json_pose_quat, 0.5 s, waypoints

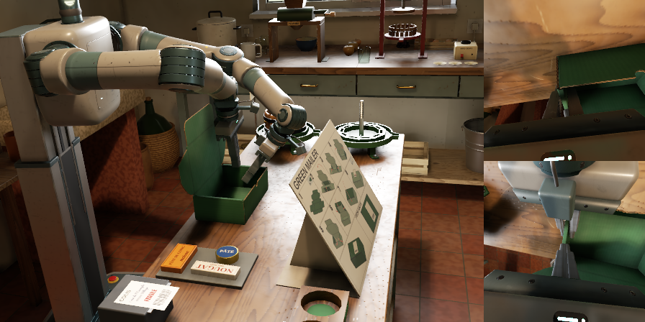R 520 -30 89, 4 18 -98, -19 -96 -18, 0. L 554 -33 39, -57 12 -81, -20 -98 0, 13. Base. Camera 784 -1560 747, -15 91 -39, 99 13 -7
{"right": {"position": [0.520, -0.030, 0.089], "rotation": [0.091, -0.991, 0.099, -0.009], "gripper": 0.000}, "left": {"position": [0.554, -0.033, 0.039], "rotation": [0.030, -0.946, 0.096, 0.307], "gripper": 0.013}, "base": [0.000, 0.000, 0.000]}

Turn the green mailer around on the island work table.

{"right": {"position": [0.505, -0.125, 0.126], "rotation": [0.011, -0.995, 0.099, -0.003]}, "left": {"position": [0.556, -0.033, 0.039], "rotation": [0.030, -0.946, 0.096, 0.309], "gripper": 0.000}}
